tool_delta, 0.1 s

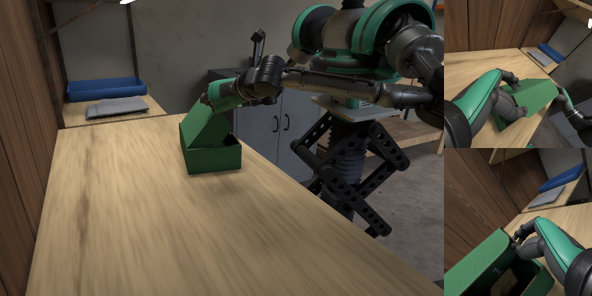R -47 269 970, -72 28 -63, -68 -15 72, 3, tips 18 40 123, 24 60 126, 6 57 125, -10 43 56, -22 42 51. L 6 195 770, 8 52 85, 100 -5 -6, 50, tips 15 -14 124, 24 -80 125, 6 -79 125, -10 -40 66, -21 -39 59. Base. Camera 1241, 0 40 92, 100 1 0

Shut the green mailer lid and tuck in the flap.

R499500501501500500497t498507498i498492497m500499500r500500500l500500500 L510501514495502506501t500500500i500499500m500500500r500500499l500500500 B500500500
